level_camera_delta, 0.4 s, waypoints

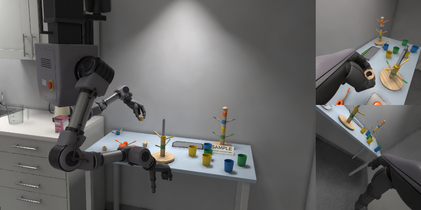R 36 653 1208, 24 97 -2, 60 -13 79, 96, tips 15 -12 123, 26 105 124, 5 106 125, -11 40 66, -27 37 59. L -98 507 1850, 31 86 -40, -71 -8 -70, 24, tips 15 -26 124, 22 -64 126, 5 -65 126, -12 -42 56, -28 -40 52. Base. Camera 1568, 1 22 98, 100 -3 0

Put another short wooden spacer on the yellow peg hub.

R500500500500500500500t500500500i500500500r500499500l500500500 L635421438509556495485t501488497i499507498m500505498r500501500l500500500
